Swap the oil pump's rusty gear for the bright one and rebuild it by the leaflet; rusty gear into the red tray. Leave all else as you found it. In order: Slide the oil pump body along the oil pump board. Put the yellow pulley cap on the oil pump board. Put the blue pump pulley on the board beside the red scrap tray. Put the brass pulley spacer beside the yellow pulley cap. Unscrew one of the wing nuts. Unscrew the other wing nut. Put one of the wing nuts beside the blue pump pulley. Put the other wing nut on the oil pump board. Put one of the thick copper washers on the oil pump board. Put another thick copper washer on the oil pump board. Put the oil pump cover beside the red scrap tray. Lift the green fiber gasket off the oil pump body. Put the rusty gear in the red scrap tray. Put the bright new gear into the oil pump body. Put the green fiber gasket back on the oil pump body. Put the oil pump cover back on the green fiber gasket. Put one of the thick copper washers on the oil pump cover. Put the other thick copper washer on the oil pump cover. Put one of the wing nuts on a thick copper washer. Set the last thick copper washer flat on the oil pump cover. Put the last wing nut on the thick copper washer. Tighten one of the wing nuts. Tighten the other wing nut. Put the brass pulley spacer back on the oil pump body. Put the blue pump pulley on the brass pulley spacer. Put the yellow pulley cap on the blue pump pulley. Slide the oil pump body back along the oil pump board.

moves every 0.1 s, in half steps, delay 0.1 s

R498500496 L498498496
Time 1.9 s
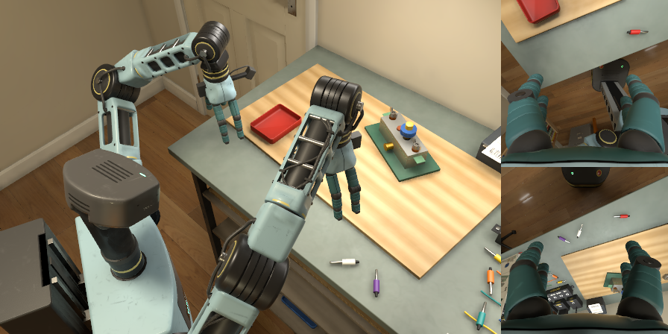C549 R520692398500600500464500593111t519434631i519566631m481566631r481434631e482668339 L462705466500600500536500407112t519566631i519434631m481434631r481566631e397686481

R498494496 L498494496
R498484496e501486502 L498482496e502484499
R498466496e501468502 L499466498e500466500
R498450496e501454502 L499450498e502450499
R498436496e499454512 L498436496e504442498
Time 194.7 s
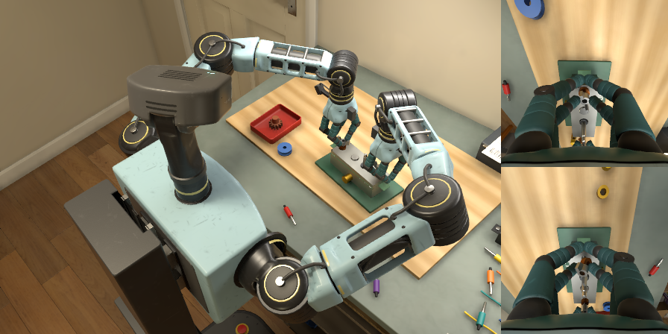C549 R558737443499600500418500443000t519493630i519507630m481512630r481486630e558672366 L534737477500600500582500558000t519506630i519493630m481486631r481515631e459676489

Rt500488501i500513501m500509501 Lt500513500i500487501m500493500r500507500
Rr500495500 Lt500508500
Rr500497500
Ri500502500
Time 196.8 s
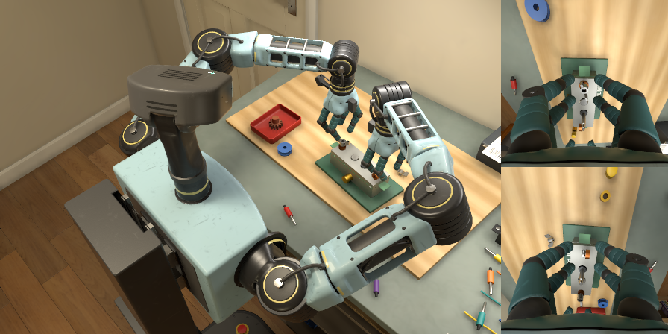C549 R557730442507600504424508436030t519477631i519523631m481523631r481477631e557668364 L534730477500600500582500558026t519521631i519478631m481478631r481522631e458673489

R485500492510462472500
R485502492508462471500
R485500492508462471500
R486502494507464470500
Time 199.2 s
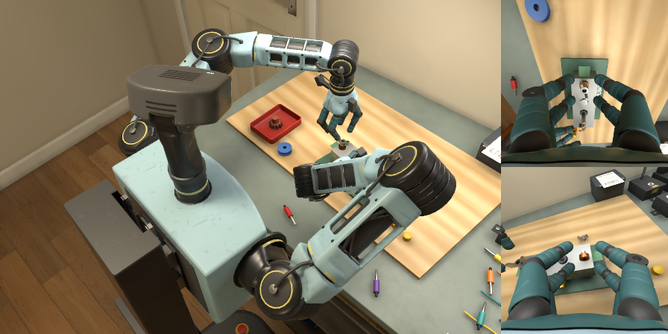C549 R550734441572549549548516414030t519477631i519523631m481523631r481477631e548656371 L534730477500600500582500558026t519521631i519478631m481478631r481522631e458673489

R498504501494492479500
R496504502494492480500
R496506500496494479500
R496506500497494481500
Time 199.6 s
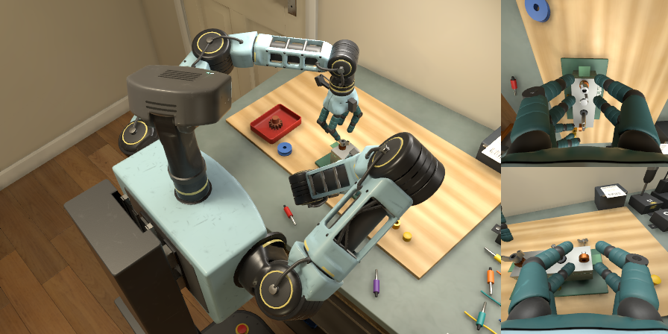C549 R550734442575542551553507416030t519477631i519523631m481523631r481477631e545656376 L534730477500600500582500558026t519521631i519478631m481478631r481522631e458673489

R497504499500494482500
hold
hold
hold
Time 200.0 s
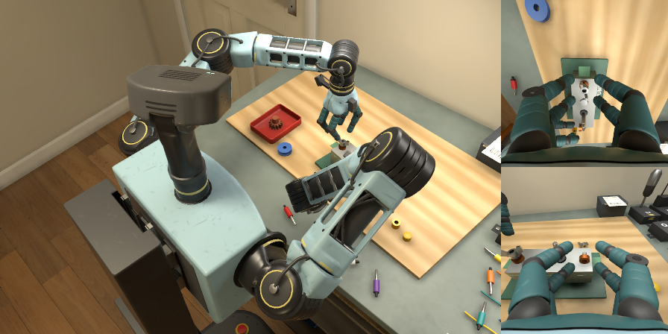C549 R549735442577534554557500418030t519477631i519523631m481523631r481477631e542657380 L534730477500600500582500558026t519521631i519478631m481478631r481522631e458673489

R499500498
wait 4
R501500497
hold
hold
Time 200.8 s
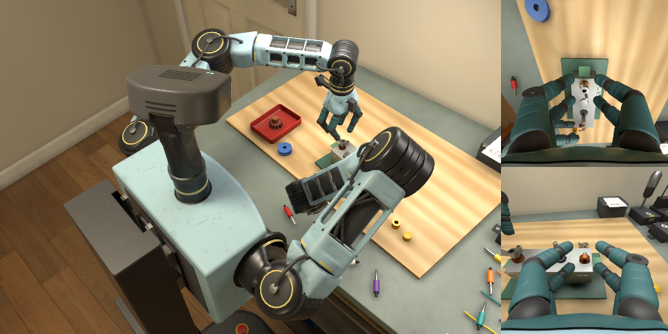C549 R550735442577534554557500418030t519477631i519523631m481523631r481477631e542657380 L534730477500600500582500558026t519521631i519478631m481478631r481522631e458673489

hold
R504502500
R509504504
R514506511
R517506511499500498500
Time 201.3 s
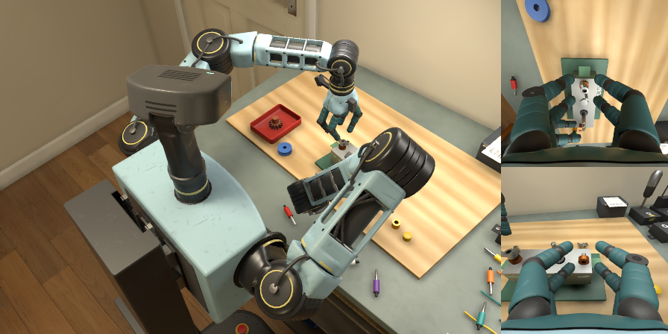C549 R551736443577534554557500418030t519477631i519523631m481523631r481477631e543657380 L534730477500600500582500558026t519521631i519478631m481478631r481522631e458673489

R517506511
R514506511
R510504506
hold
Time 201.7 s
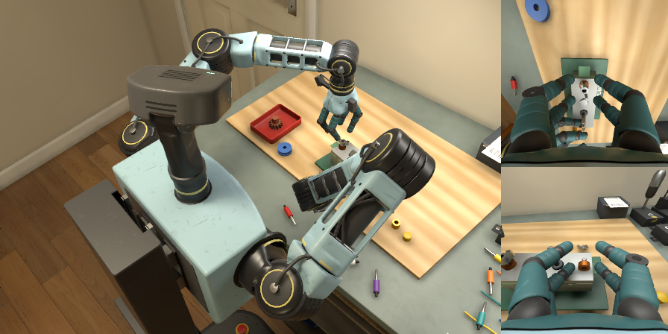C549 R554737445578534553557499418030t519477631i519523631m481523631r481477631e543659381 L534730477500600500582500558026t519521631i519478631m481478631r481522631e458673489

hold
R499498498t500506500i500495500m500494500r500505500
hold
Rt500506500i500495500m500494500r500505500
Rt500506500i500495500m500494500r500505500
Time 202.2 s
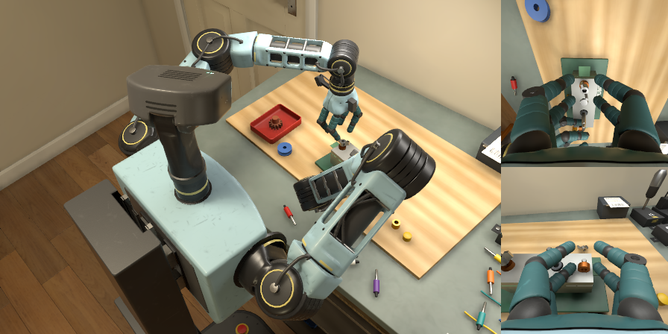C549 R554737445578534553557499418023t519481631i519520631m481520631r481480631e543659381 L534730477500600500582500558026t519521631i519478631m481478631r481522631e458673489

Rt500506500i500495500m500494500r500505500
Rt500506500i500495500m500494500r500505500
Rt500506500i500495500m500500499r500500499
Rt500506500i500495500m500500499r500500499
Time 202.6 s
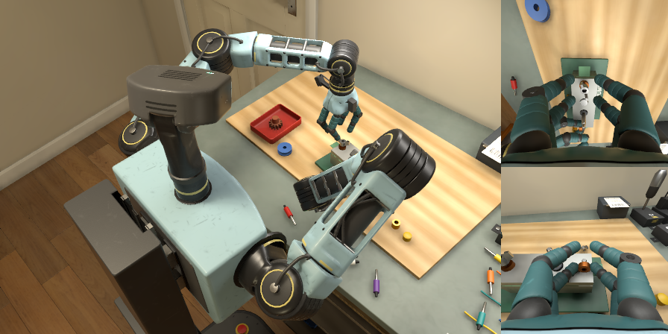C549 R554737445578534553557499418010t519488631i519514631m481516632r481483632e543659381 L534730477500600500582500558026t519521631i519478631m481478631r481522631e458673489

Rt500506500i500495500
Ri500495500
Ri500495500
Rt500502499i500498499m500497499r500502499
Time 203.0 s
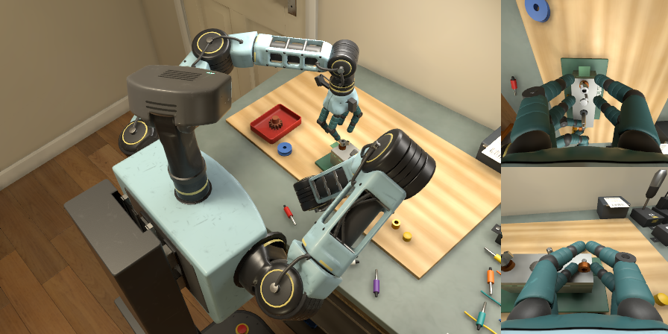C549 R554737445578534553557499418000t519495632i519509632m481516631r481482631e543659381 L534730477500600500582500558026t519521631i519478631m481478631r481522631e458673489

R499498498t500505497i500493496m500492497r500507497
R499490498t500504498i500495497m500494498r500505498
R499482498501502502500r500505499
R499472498500502504500i500496498
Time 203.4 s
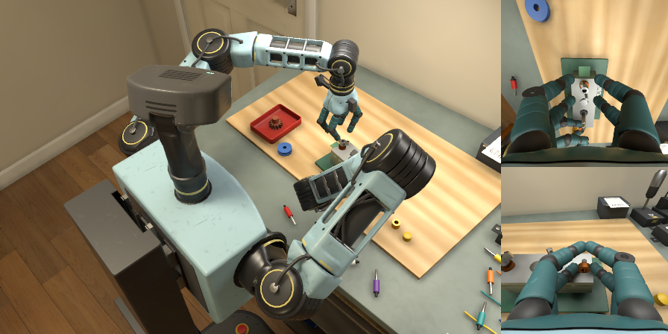C549 R554737445578534553557499418000t519496631i519508631m481515631r481483630e543659381 L534730477500600500582500558026t519521631i519478631m481478631r481522631e458673489

R499466498499502507500
R499472498497502513500
R501484497498504519500
R504494498500506522500
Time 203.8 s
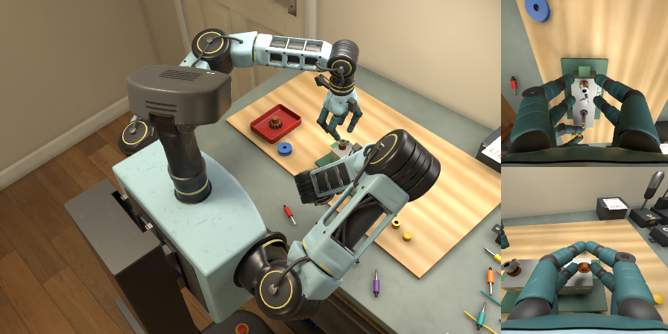C549 R554732445577537552556501417000t519496631i519508631m481515631r481483631e544655377 L534730477500600500582500558026t519521631i519478631m481478631r481522631e458673489

R505496497502506526500
R505496497505508527500
R505496497507508526500t500502499
R504496498508508525500e514500470
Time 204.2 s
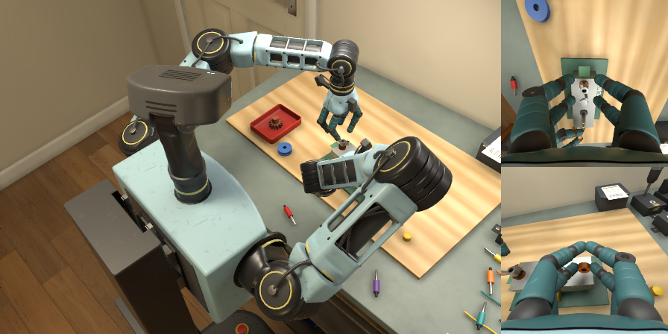C549 R555732445573548550552509415000t519496631i519508631m481515631r481483631e547654371 L534730477500600500582500558026t519521631i519478631m481478631r481522631e458673489

R504498498508508525500i500496499 Le501496497
R504498498511508526500
R504498495513510525500
R504500495515510526500i500496498
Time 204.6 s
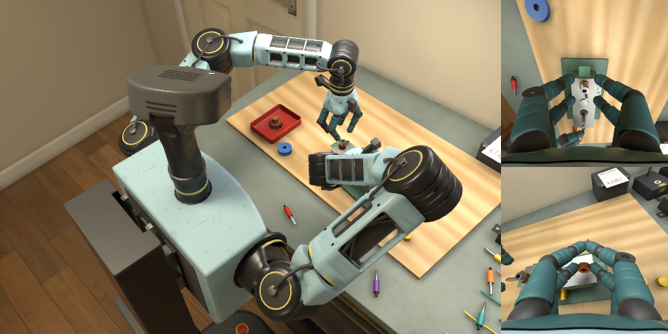C549 R556732445567556549545521413000t519495631i519508631m481515631r481483631e549654366 L534730477500600500582500558026t519521631i519478631m481478631r481522631e458673488

R504498495515512526500
R505498497516514530500i500497498
R505500497513518534500
R505502497510520537500
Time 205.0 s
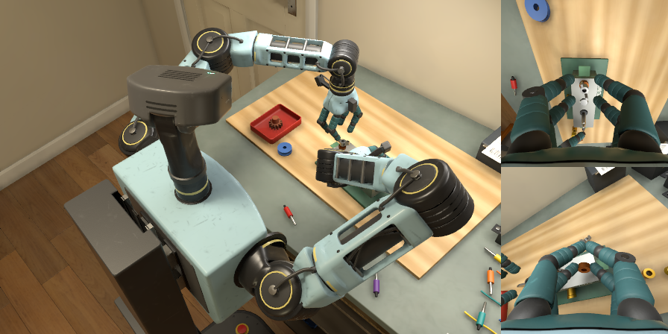C549 R557732445561562549535535413000t519495631i519508631m481515631r481483631e553656360 L534730477500600500582500558026t519521631i519478631m481478631r481522631e458673488

R505502497508520541500
R505500497508520541500
R505500497508520543500e512512471
R504502495510520542500
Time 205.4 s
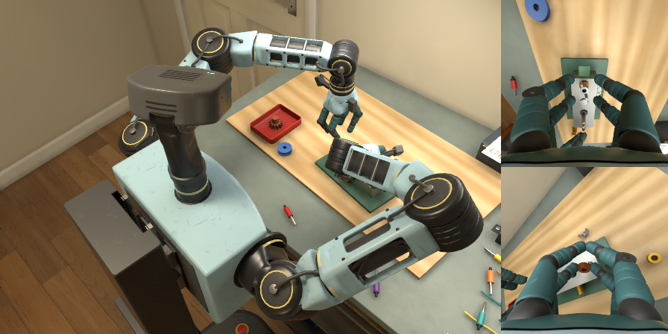C549 R558733444551572546515545412000t519496631i519509630m481515631r481483631e556659355 L534730477500600500582500558026t519521631i519478631m481478631r481522631e458673488

R505502497510522542500
R504502495506526542500
R505502497501528542500
R503502496500528540500
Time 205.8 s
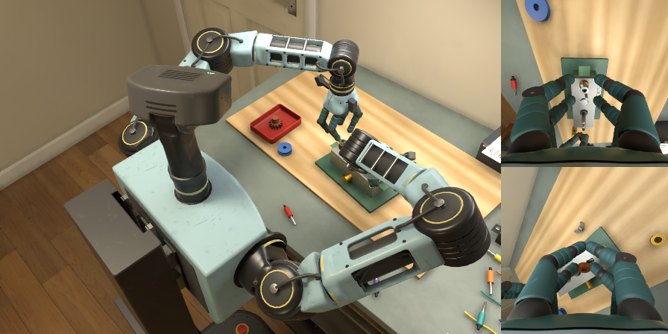C549 R559733444538581544491551414000t519496631i519509630m481515631r481483631e558662351 L534730477500600500582500558026t519521631i519478631m481478631r481522631e458673488

R501504497500526540500
R501504497500526540500
R501504497500526540500
R501504497500526540500
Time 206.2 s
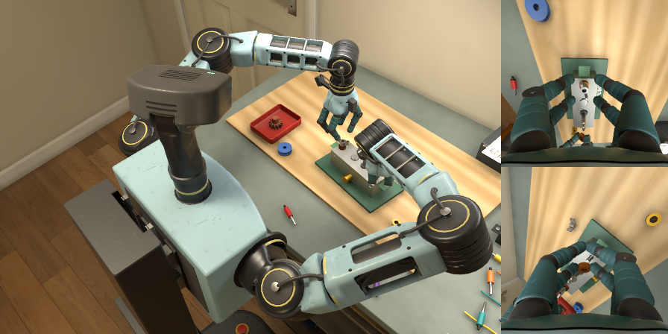C549 R559734443524589539466545418000t519496631i519509630m481515631r481483631e559665349 L534730477500600500582500558026t519521631i519478631m481478631r481522631e458673488

R501504497498526539500
R501504497494528537500
R498502496491528534500
R498502496490528532500
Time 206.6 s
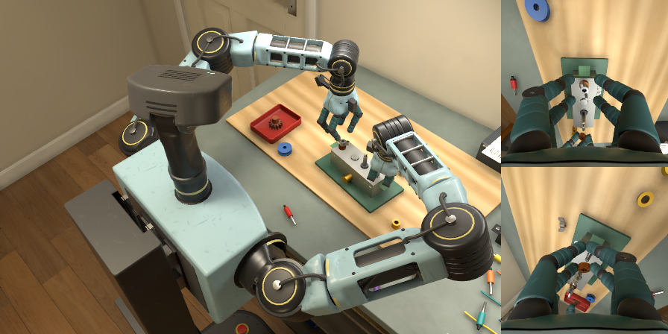C549 R559736443507594534441531425000t519496631i519509630m481515631r481483631e561669349 L534730477500600500582500558026t519521631i519478631m481478631r481522631e458673488

R499502498490526532500
R499504498492526533500
R499504498494524532500
R498504496496524531500
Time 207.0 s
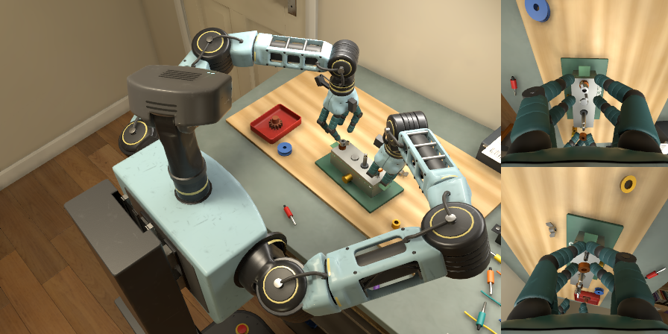C549 R559736443495596529427516433000t519496631i519509630m481515631r481483631e561671351 L534730477500600500582500558026t519521631i519478631m481478631r481522631e458673488

R498502496497520529500
R498502496498514521500
hold
hold
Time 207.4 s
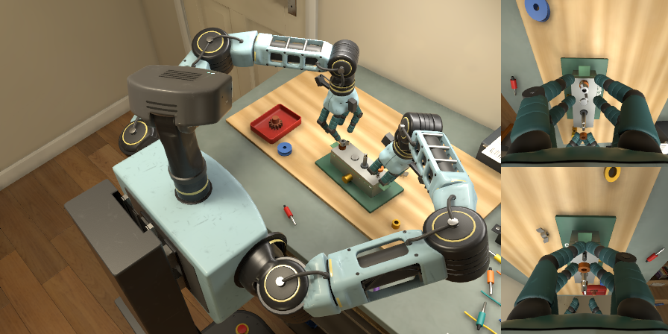C549 R559737442482594528418501443000t519496631i519509630m481515631r481483631e562674351 L534730477500600500582500558026t519521631i519478631m481478631r481522631e458673488

R497498499
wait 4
R497498499
R496498500
hold
hold
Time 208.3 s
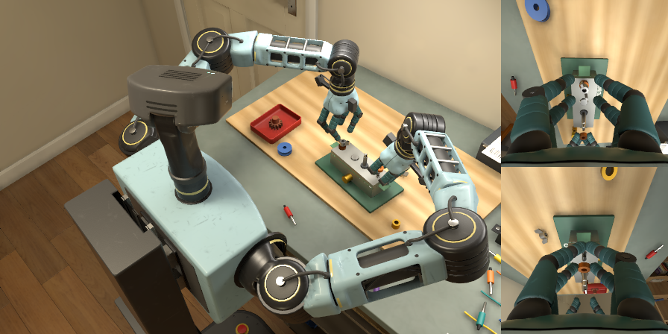C549 R559737442481594528418500443000t519496631i519509630m481515631r481483631e562674351 L534730477500600500582500558026t519521631i519478631m481478631r481522631e458673488

hold
R499504498
R499510498
R499514498
R499514498
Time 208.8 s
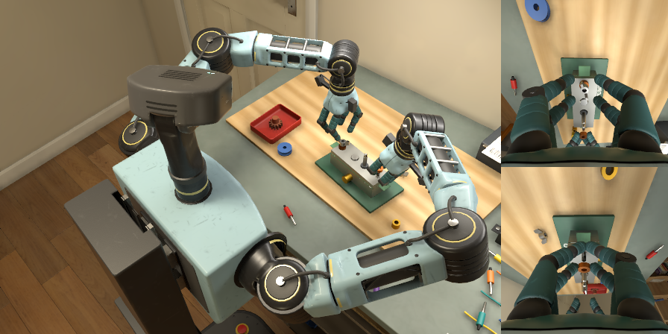C549 R558737442481594528418500443000t519496631i519509630m481515631r481483631e562675351 L534730477500600500582500558026t519521631i519478631m481478631r481522631e458673488

R497514499e498498505
R497514499e498498505
R498514501e499502503
R497512499
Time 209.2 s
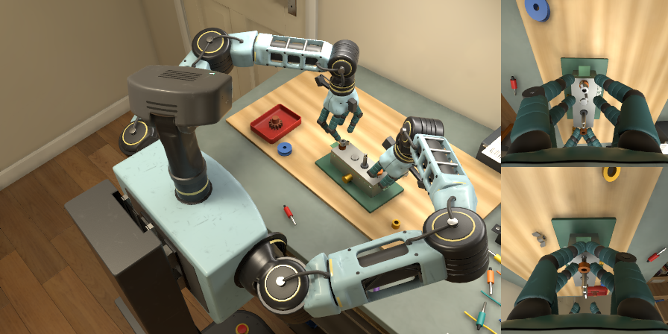C549 R558740442481594528418500443000t519496631i519509630m481515631r481483631e562675352 L534730477500600500582500558026t519521631i519478631m481478631r481522631e458673488

Rt500497500i500501500m500498499r500502499
Rt500488501i500509501m500503500r500498500
Rt500483500i500514500m500506500r500495500
Rt500486500i500512500m500506500r500495500
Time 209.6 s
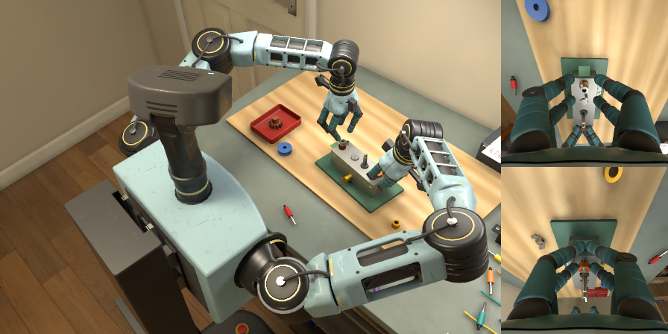C549 R558742442481594528418500443003t519491631i519511631m481516631r481482631e562675352 L534730477500600500582500558026t519521631i519478631m481478631r481522631e458673488

hold
Ri500503500
hold
R499498498
R499486498
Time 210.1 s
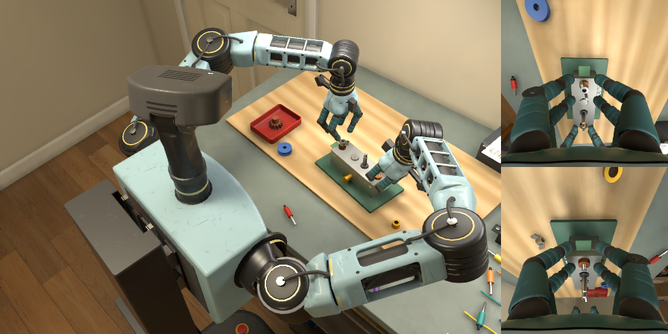C549 R558742442481594528418500443028t519478631i519522631m481522631r481478631e562675352 L534730477500600500582500558026t519521631i519478631m481478631r481522631e458673488

R497472499499500498500
R498460501492500493500
R498456501481500485500t500494500i500506500m500506500r500494500
R498460501472500481500
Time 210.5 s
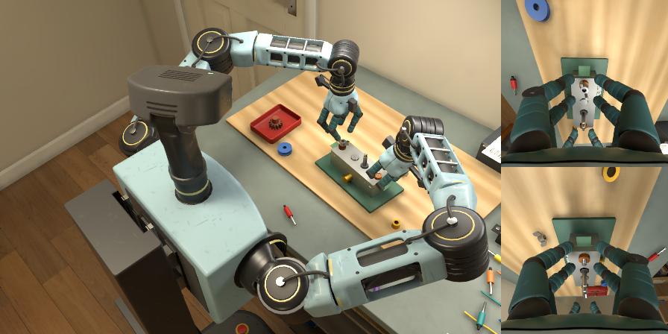C549 R559738442482595527418500443028t519478631i519522631m481522631r481478631e562674352 L534730477500600500582500558026t519521631i519478631m481478631r481522631e458673488

R498464501466502477500
R496470502466500477500i500502500r500498500
R496474502468500478500
R498482501478500484500
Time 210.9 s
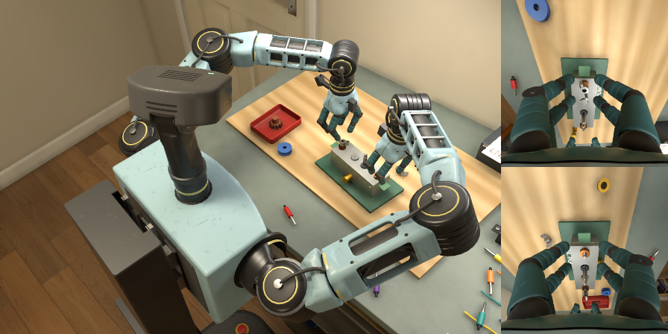C549 R559732442493599509417500444040t519472631i519528631m481528631r481472631e558667361 L534730477500600500582500558026t519521631i519478631m481478631r481522631e458673488

hold
hold
R498498496
hold
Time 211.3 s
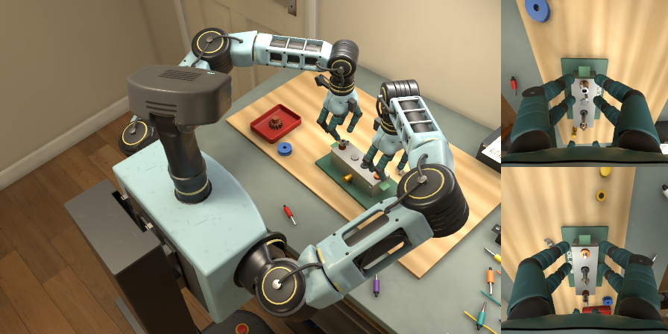C549 R559730442500600500417500444040t519472631i519528631m481528631r481472631e555665366 L534730477500600500582500558026t519521631i519478631m481478631r481522631e458673488

hold
R507502505500496500500t500505500i500495500m500495500r500505500
R519506515500490500500
R538512530500478500500t500505500m500495500r500505500
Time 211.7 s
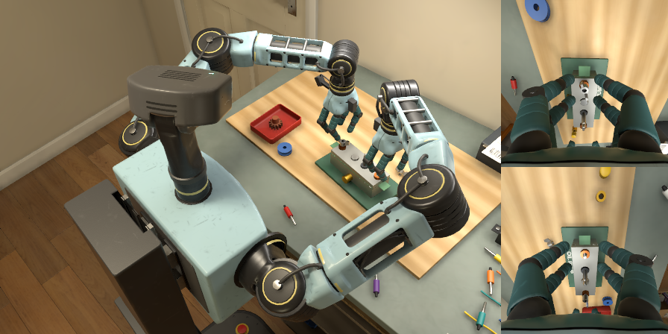C549 R559730442500600500418500443038t519473631i519527631m481527631r481473631e555665366 L534730477500600500582500558026t519521631i519478631m481478631r481522631e458673488

R555518541500470500500t500505500i500495500m500495500r500505500
R566526549502464499500t500504500i500495500m500495500r500505500
R570538554502462499500t500503499i500496499m500496499r500504499
R566552549502464499500t500506498i500491497m500491497r500509497
